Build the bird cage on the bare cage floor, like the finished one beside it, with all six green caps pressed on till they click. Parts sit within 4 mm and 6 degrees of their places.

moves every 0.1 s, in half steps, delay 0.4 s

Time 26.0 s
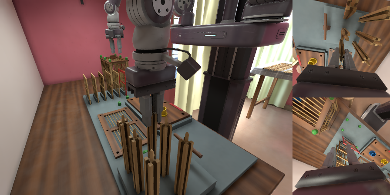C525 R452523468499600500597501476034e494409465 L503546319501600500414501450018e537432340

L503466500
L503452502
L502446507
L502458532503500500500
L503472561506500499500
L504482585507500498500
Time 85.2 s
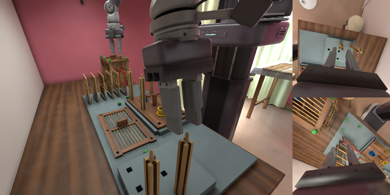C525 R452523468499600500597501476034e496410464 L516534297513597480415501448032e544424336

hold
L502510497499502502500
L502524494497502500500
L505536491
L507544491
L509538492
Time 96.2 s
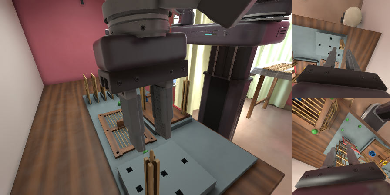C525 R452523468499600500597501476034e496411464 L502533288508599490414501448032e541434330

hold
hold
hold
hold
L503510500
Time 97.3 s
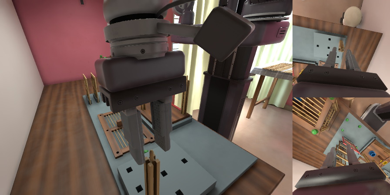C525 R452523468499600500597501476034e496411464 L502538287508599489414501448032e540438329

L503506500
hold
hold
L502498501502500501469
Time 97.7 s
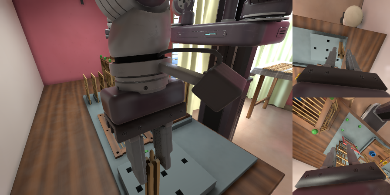C525 R452523468499600500597501476034e496411464 L502545286508599489414501448032e539444327

hold
hold
hold
hold
hold
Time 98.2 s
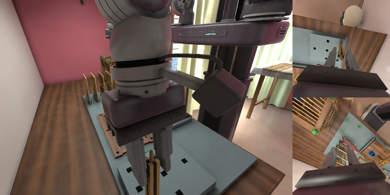C525 R452523468499600500597501476034e496411464 L502546286507599489414501448032e539445327

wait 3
L503498502
hold
L502498501
hold
L502496501
L502484501
L502470501
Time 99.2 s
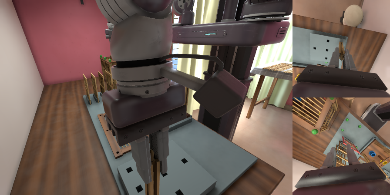C525 R452523468499600500597501476034e496411464 L502546286507599489414501448018e539445327

L503454502
L502448507
L506460531503500500500
L510478559507500498500
L513488584510500497500
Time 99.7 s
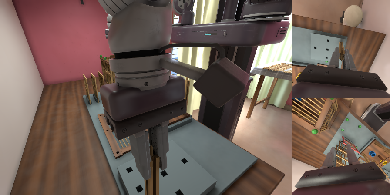C525 R452523468499600500597501476034e496411464 L502544286507599489414501448018e539442328

L513490602512500497500
L515490609512498497500
L517492611514498496500
L517494608515500497500
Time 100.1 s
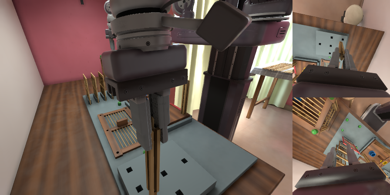C525 R452523468499600500597501476034e496411464 L503535293507599491414502449018e540433331

L515494606515500497500
L515492609512498497500
L517494608512498497500
L513496592512500497500
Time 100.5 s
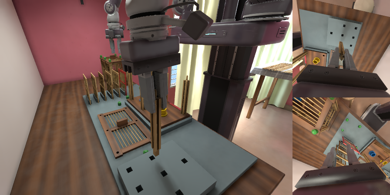C525 R452523468499600500597501476034e496411464 L506533315509600499415507448018e540424341

L510500577512500497500
L508510547
L505520517
L503520502
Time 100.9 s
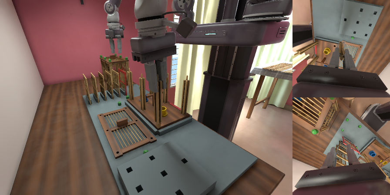C525 R452523468499600500597501476034e496411464 L509532338511599508415513449018e539418351

L503512500
L503504500
hold
hold
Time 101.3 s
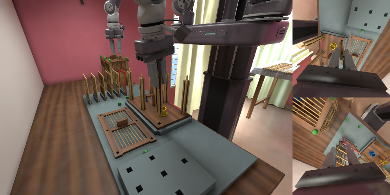C525 R452523468499600500597501476034e496411464 L510533349513598513415517450018e537418355

hold
hold
hold
hold
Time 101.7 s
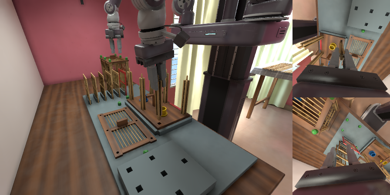C525 R452523468499600500597501476034e496411464 L510536349512598513415517450018e537419354

hold
L504498498
hold
hold
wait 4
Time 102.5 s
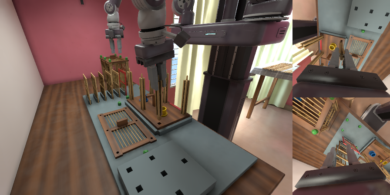C525 R452523468499600500597501476034e496411464 L510536349512598513415517450018e537419354

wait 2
L503506500
L504514501
L504516501
L503512500500498500500
L501508498
L501504498
L501500496
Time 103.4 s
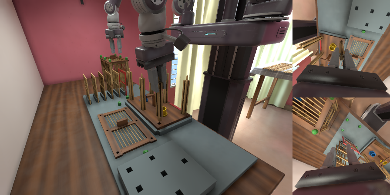C525 R452523468499600500597501476034e496411464 L510538349513598513415518450018e536421354

L502500491
L502500488
L499500489
L501500493
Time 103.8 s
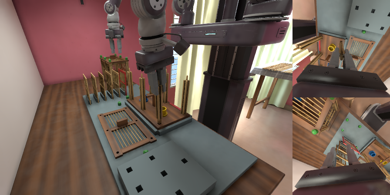C525 R452523468499600500597501476034e496411464 L510540349513598513416518449018e535422354

L503502500496500502500
L506502512486500504500
L509500525478500505500
L509498533477500507500
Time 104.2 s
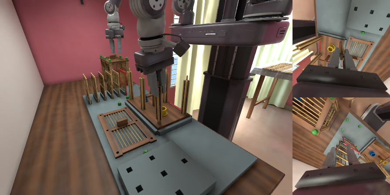C525 R452523468499600500597501476034e496411464 L510540347513598514416519449018e535423352

L509500533477500507500
L509502530481500505500
L509502525486500504500
L506502515493500502500
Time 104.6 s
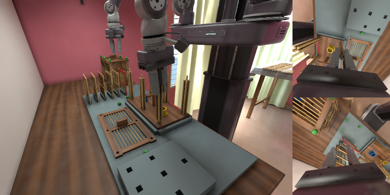C525 R452523468499600500597501476034e496411464 L511540351510599503416510448018e535421357

hold
hold
hold
L503506500
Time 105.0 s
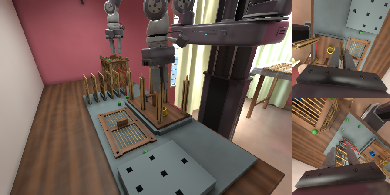C525 R452523468499600500597501476034e496411464 L512541357506599489415500447018e535419366

L503514500
L503516500
L503514500
L503508500
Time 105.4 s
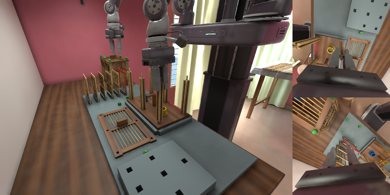C525 R452523468499600500597501476034e496411464 L512541357506599489415500447018e534419367

hold
hold
L503498500500500500514
hold
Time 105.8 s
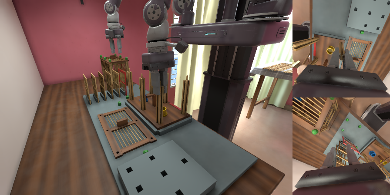C525 R452523468499600500597501476034e496411464 L512544357507599489415500447018e533422367

hold
hold
R504498498500500500490 L503496500
R505498497500496500500 L503484500
R511500493500492503500 L503466502
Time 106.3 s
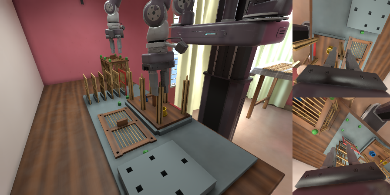C525 R452523468499600500597501476034e496411464 L512545357507599489415500447032e533422367

R518510486502484504500 L501444506
R523520480505474504500 L502430504
R524524476505470504500 L514442488502494501500
R526526474505468504500 L529464467502484504503
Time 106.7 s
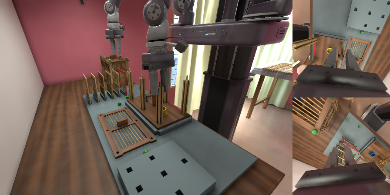C525 R452523468499600500597501477024e496411464 L512543357507599489415500447032e533421367

R520526472505468504500 L546478442502474504500
R519528469505468504500 L558482424502468504500
R516526470505466504500 L565486419503466505500
R516526470505466504500 L567486418503464505500
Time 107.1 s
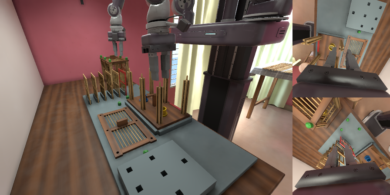C525 R456527464496600502600504494024e496411461 L513531357506599490416499446032e540411368

R514528470505468504500 L567486418502464504500
R509526469506470502500 L567486418503464502500
R506524469506470502500 L566486417503464502500
R506522474506474502500 L565486419503466502500
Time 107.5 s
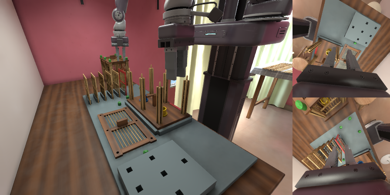C525 R460534458493600505598506520024e495414457 L524527342504600493430498428035e549406358

R503516480503482502500 L562488422503466502500
R503510487502488501500 L559490429502468501500
R501508496 L544496448500476500500
R502506501 L525502469500486500500
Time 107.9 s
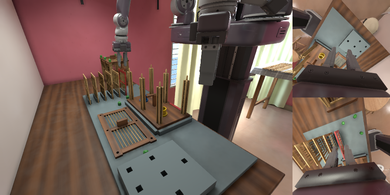C525 R462540451490599507590506543024e494419451 L538524325502600497452499412035e560404346

R500504503 L511506486
L505508497
hold
hold
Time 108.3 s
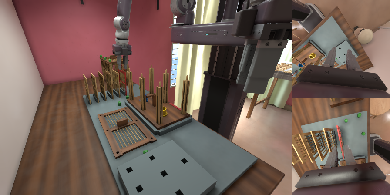C525 R462543447489599508585505552024e494422448 L549523310500600500473500404035e569404337

hold
hold
hold
L500498503
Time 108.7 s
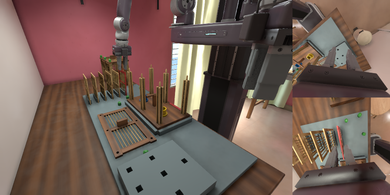C525 R462544447489599508585506552024e494422448 L551524308500600500475500403035e569405335

hold
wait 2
R502512501
R499524502
R498526503
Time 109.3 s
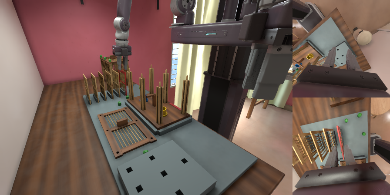C525 R462544447489599508585506552024e494422448 L550524308500600500475500403035e569405336

R500522503
R500516503
R500508503
hold
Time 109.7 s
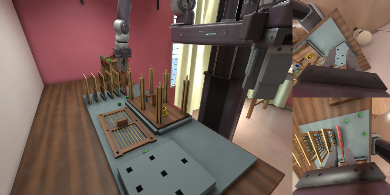C525 R461547447489599508585505552024e493425448 L551524308500600500475500403035e569405336

hold
R502498501499500502476
hold
hold
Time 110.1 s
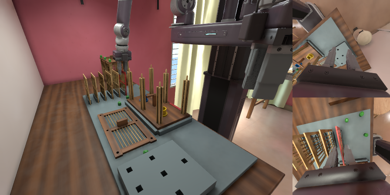C525 R461551448489599508586506552024e492428448 L550524308500600500475500403035e569405336

hold
hold
hold
R502484501
R502468501
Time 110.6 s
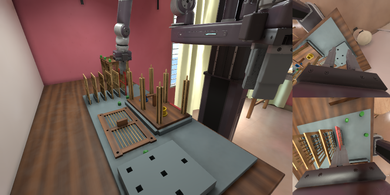C525 R461550448488599508585506552003e492428448 L550524308500600500475500403035e569405336

R504452501
R510442497
R526444480
R547448460500500497500
R561448446
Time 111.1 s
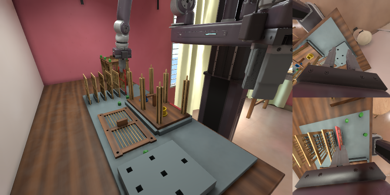C525 R461547448488599508585506552003e493425449 L550524308500600500475500403035e569405336

R568448439498500496500
R571448436
R571448436498500496500
R571448436497500495500 L500498503
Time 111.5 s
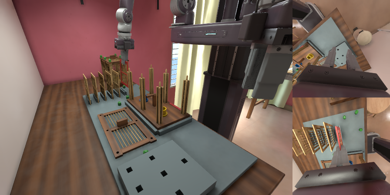C525 R468534442488599508586506551003e500414446 L550524308500600500475500403035e569405336

R571448436
R571450436497498495500
R571448436
R571448439497500495500
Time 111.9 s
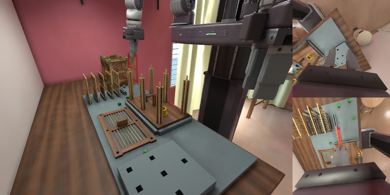C525 R483522428489599507586506551003e515404441 L551524308500600500475500403035e569405336

R570448438
R571448436498500493500
R572450435
R573454433497500495500
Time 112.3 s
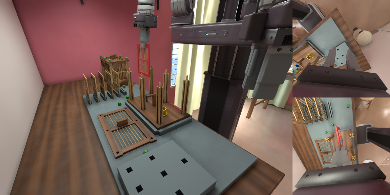C525 R498510413491599505585505552003e528397439 L550524308500600500475500403035e569405336

R573458433497500495500
R570468438
R562478444498500496500
R543494462498500496500
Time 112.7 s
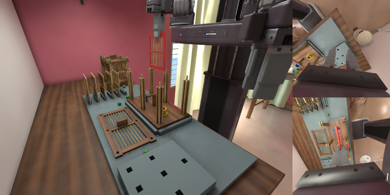C525 R512501401493600505585504552003e538393440 L550524308500600500475500403035e569405336

R522510482
R509514495
R504510501
L500498503
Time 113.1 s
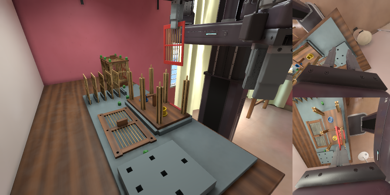C525 R527494387495600503586503552003e543392437 L551524308500600500475500403035e569405336

hold
hold
hold
hold
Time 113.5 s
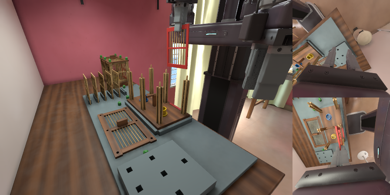C525 R530496385497600503586502552003e543393434 L550524308500600500475500403035e569405336

hold
R499498504
R498500506
hold
hold
R502498504
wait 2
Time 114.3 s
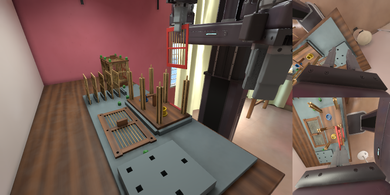C525 R529496385497600503586502552003e543393434 L550524308500600500475500403035e569405336

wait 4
R500504503
R500510500
R500516500
R500520503500500500500
R500520503
R500516503
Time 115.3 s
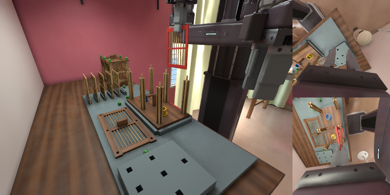C525 R529497385496600503586502552003e543393434 L550524308500600500475500403035e569405336

R500512503
R502510504
R501508506
R499506507
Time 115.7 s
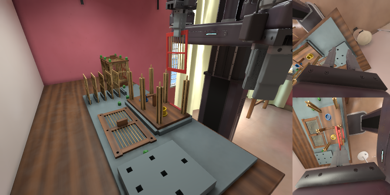C525 R529501385497600503586501552003e542395431 L550524308500600500475500403035e569405336

R498506506
R500506503
R503508500502500501500
R504510498503500502500
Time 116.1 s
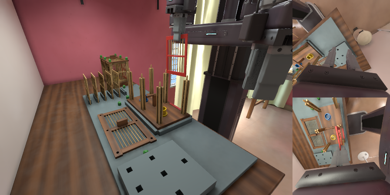C525 R529504385497600503586501552003e542396430 L550524308500600500475500403035e569405336

hold
hold
hold
R504514498505500504500
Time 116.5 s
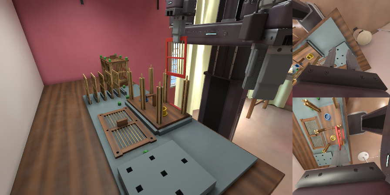C525 R529506385496600504586501552003e541397428 L550524308500600500475500403035e569405336

R506530492509500505500
R506544492508500503500
R505556497503500502500
R502570501
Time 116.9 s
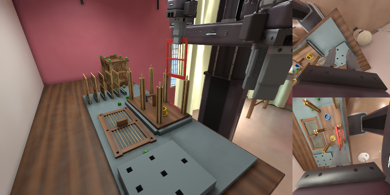C525 R529506384496600505586501552003e541397427 L550524308500600500475500403035e569405336

R500582503
R500586503
R502584504
R502568504
